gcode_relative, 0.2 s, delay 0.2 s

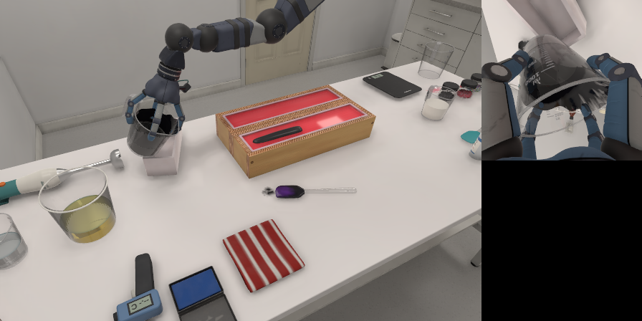R 654 4 201, 45 2 -89, 24 96 14, 122, tips 0 -75 147, 63 -2 147, -1 63 147, -59 -1 147. Base. Camera 754 783 704, -33 -68 -65, -90 44 -1

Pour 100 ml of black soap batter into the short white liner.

G91 G1 X4.0 Y-39.8 Z-3.6 A-4.5 B-3.5 C4.7 S106.6
